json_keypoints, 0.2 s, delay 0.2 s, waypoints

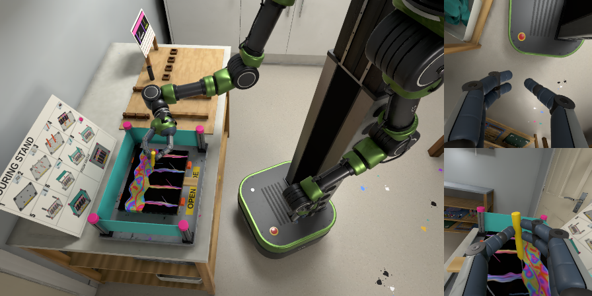R 601 -60 993, 54 84 -7, 82 -50 26, 7, tips 0 -12 145, 12 11 146, -12 12 146. L 147 223 672, 5 0 -100, -100 0 -5, 20, tips 0 19 145, 12 -18 146, -12 -18 146. Base. Camera 565 503 1748, -20 -54 -82, -93 37 -2
{"right": {"points": [536.8, -161.3, 1001.2, 590.2, -53.6, 989.3, 612.3, -67.1, 996.2], "thumb": [0.0, -12.4, 144.7], "index": [11.5, 11.3, 145.7], "middle": [-11.5, 11.6, 145.5]}, "left": {"points": [141.8, 223.2, 792.3, 127.3, 223.2, 671.5, 167.0, 223.3, 673.3], "thumb": [0.0, 19.1, 145.3], "index": [11.5, -17.8, 146.5], "middle": [-11.5, -17.8, 146.5]}, "base": [0.0, 0.0, 0.000]}

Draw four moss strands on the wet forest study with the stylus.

{"right": {"points": [555.6, -153.1, 995.8, 612.9, -47.8, 984.3, 629.3, -58.1, 989.3], "thumb": [0.0, 15.2, 129.4], "index": [11.5, -15.9, 130.3], "middle": [-11.5, -14.3, 131.2]}, "left": {"points": [141.7, 223.5, 792.1, 127.2, 223.6, 671.4, 167.0, 223.6, 673.2], "thumb": [0.0, 19.6, 146.1], "index": [11.5, -17.6, 147.0], "middle": [-11.5, -17.6, 147.0]}, "base": [-0.3, -0.2, 0.000]}
